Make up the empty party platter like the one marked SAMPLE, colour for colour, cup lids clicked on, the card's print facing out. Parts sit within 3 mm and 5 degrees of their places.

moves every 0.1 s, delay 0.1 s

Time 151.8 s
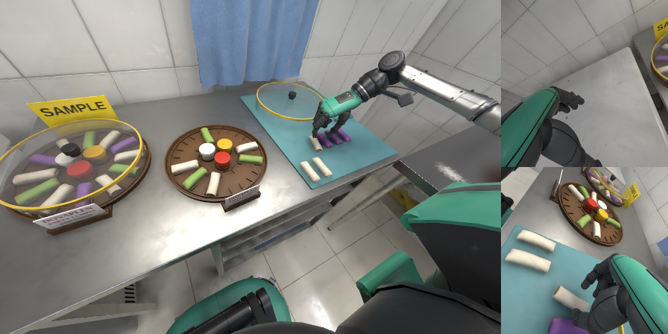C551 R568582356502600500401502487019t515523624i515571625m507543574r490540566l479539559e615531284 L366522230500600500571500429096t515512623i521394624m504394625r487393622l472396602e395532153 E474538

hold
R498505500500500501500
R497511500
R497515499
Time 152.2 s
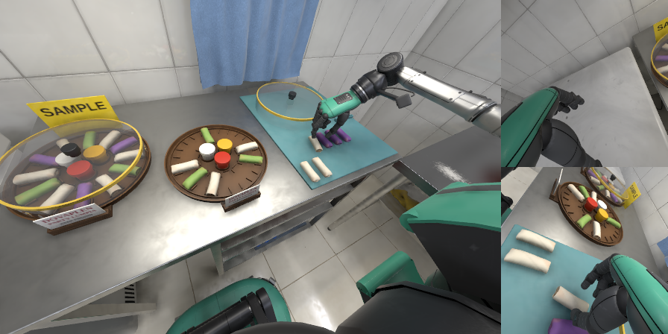C551 R567585356501600500401501487019t515523624i515571625m507543574r490540566l479539559e615531284 L366522230500600500571500429096t515512623i521394624m504394625r487393622l472396602e395532153 E474538

R498516500
R499514500500500501500
R500510500t500502500i499498500
R500507500t500504500i499495500
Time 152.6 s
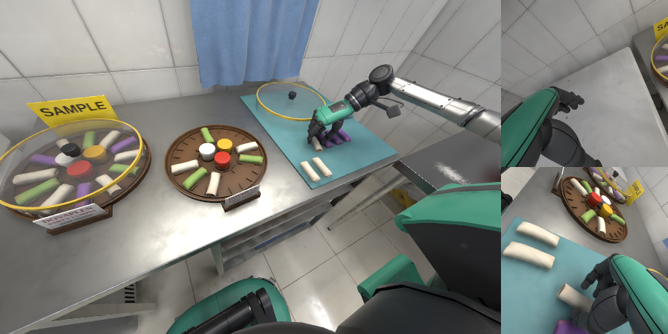C551 R567590356500600500401500487019t515523624i515571625m507543574r490540566l479539559e615532284 L366522230500600500571500429096t515512623i521394624m504394625r487393622l472396602e395532153 E474538

R500505500i500495500
Rt500503500i500494500
Rt500503500i501494500
Ri501494500
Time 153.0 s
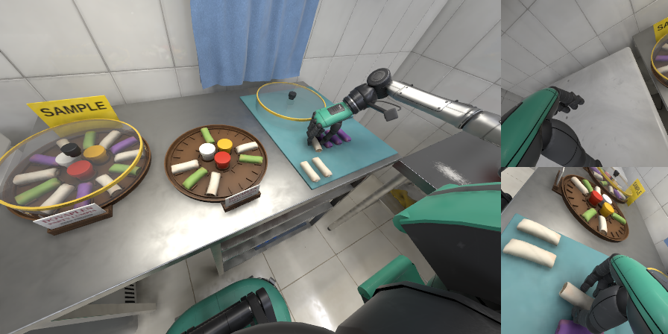C551 R567592356500600500401500487013t515527624i515566626m507543574r490540566l479539559e615532284 L366522230500600500571500429096t515512623i521394624m504394625r487393622l472396602e395532153 E474538

Rt500499500i500497499
Rt501504499i501493498m500500499
Rt501510497i502489496m500500497r500500497l500500498
Rt501515496i502486496
